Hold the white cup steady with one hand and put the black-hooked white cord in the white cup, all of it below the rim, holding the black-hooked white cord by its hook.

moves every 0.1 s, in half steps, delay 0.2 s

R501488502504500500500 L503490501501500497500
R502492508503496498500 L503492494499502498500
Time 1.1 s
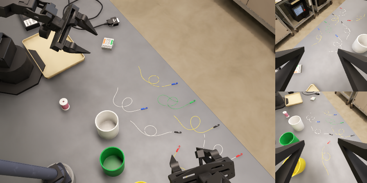C559 R532685314481567571595493532066 L465684403577563490478512403066

R503496517503490496500 L505494484499506498500
R507510528501482493500 L507498464498514501500
R512518542499474489496 L508502445499522503494
R517530550498466485500 L510504428497528504500
R518536557496462484495 L511506416497532506491
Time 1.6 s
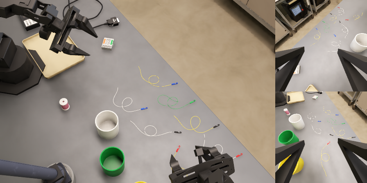C559 R533687316478568569592490539062 L465685401575565487474511404066

R520542560497460481500 L511510409495534507500
R522546564495458482496 L512514406495534507494
R523548563496458480500 L512518406495534507500
R522546564496456480496 L514520410495534507494
R518546561496458480500 L514522410495536507500
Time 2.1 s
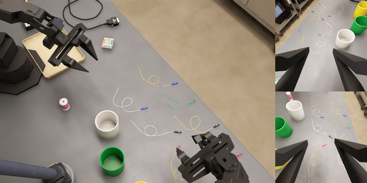C559 R536698326468575558575482563053 L466690384566569470453508412047

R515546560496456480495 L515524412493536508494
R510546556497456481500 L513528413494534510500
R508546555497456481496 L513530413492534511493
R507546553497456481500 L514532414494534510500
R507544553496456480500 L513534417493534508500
